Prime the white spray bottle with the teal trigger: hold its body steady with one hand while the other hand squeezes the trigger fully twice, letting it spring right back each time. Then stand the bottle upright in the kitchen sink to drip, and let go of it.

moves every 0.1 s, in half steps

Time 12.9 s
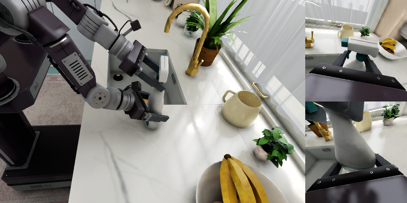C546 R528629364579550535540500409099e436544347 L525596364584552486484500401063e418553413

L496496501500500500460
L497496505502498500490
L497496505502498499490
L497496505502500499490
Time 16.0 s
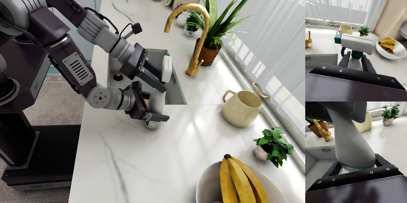C546 R528629364579550535540500408099e436544347 L526597361584552486484500401041e419556411

L498498501
L498498501500500500500
R496500501
R492500498
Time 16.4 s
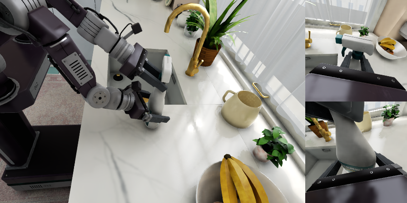C546 R528629364579550535540500408110e436544347 L526597360584552486484500401032e420557410

R472500489
R450500479
R433498473
R427498471 L498496501
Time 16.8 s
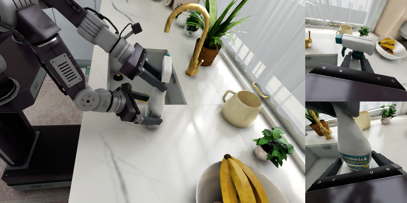C546 R521629361579550535540500408110e432541345 L526597360584552486484500401032e420557410

R425500471 L498480501
R431500472 L498464501
R454500484 L496462501
L493474502
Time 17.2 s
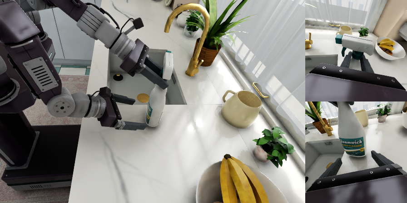C546 R506629354579550535540500408110e427537341 L526593360584553486484500401032e420557410

hold
hold
R498498501
L498490522500496498500
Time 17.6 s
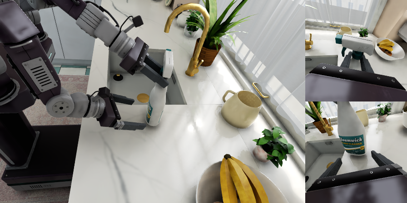C546 R506629355579550535540501408110e427537341 L526592360584553486484500401032e419556411

L504486557500490498500
L510484589500486498500
L514482607500482498500
L513482611500480498500
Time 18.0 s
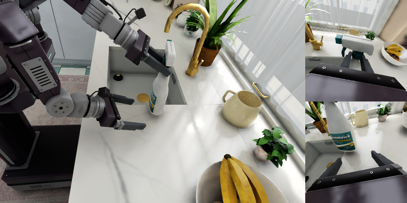C546 R506629355579550535540501409110e427537341 L529590376586551494493501400032e418550417

L512484608500480498500
L512490608500480498500
L512502608500480498500
L511528596500482498500
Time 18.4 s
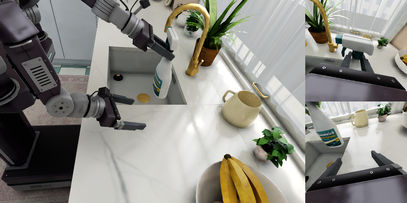C546 R506629354579550535540501409110e427537341 L533589398586550506507501400032e418545425

L506560572500486498500
L503584544502490499500
L499596520
L495600505
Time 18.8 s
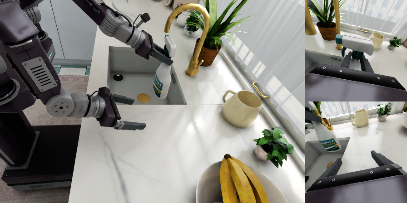C546 R506629354579550535540501408110e427537341 L535605409586549513514502401032e422548426

L494602500
L494602500
L493600502500500500500
L493592502
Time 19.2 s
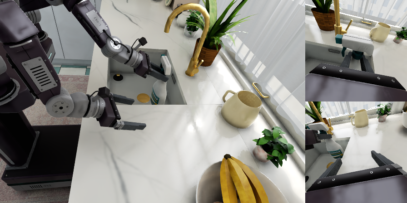C546 R506629354579550535540501408110e426537341 L535628409586550513514501401032e428557423

L495580503
L496554501
L496522501
hold
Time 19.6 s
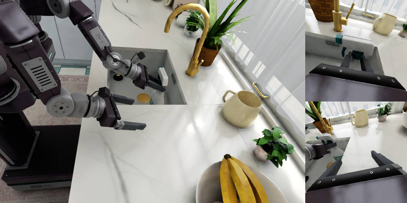C546 R506629354579550535540501408110e426537341 L535641409586550513514501401032e432565421

hold
hold
hold
hold
L496512501500500498500
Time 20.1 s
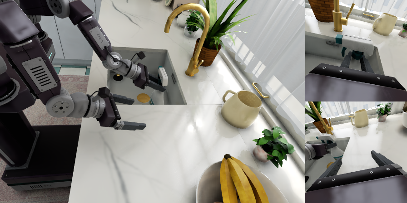C546 R506629354579550535540501408110e427537341 L534641409586550513514501401032e432565421

L497526503501500496500
L497530503
L497524503500500498511
hold
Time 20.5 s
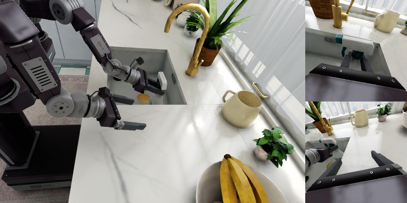C546 R506629354579550535540501408110e427537341 L535647409587548513514501401042e433570420

L496502501
hold
hold
hold
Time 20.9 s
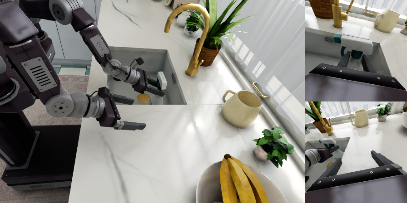C546 R506629354579550535540501408110e427537341 L535647409587548513514502401043e433570420

L493498502
L471482499
L446464493
L426448490
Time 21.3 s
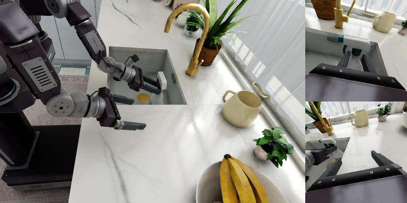C546 R506629354579550535540501409110e427537341 L527642408587548513514502401043e431565420

L416436491500500500537
L420422492
L426414491
L432414493
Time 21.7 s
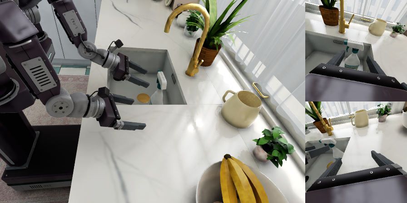C546 R506629354579550535540501409110e427537341 L513628406587548512513501401080e418548420

L439422495
L461452498
L485482500
L498496501500498500500
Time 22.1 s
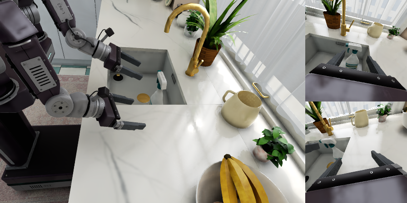C546 R506629354579550535540501409110e427537341 L505618405587548513514502401080e410539422

hold
hold
hold
hold
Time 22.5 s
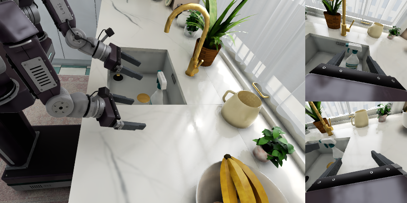C546 R506629354579550535540501408110e427537341 L505618405587548513514502401080e410539422

hold
hold
hold
hold
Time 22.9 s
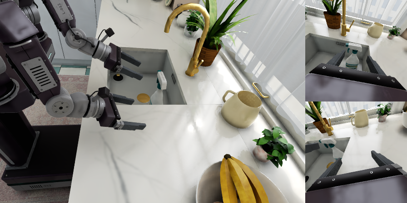C546 R506629354579550535540501408110e427537341 L505618405587548513514502401080e410539422

hold
hold
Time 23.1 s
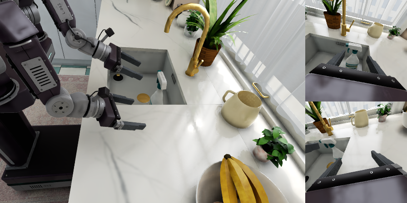C546 R506629354579550535540501408110e427537341 L505618405587548513514502401080e410539422

hold
hold
hold
hold
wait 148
done
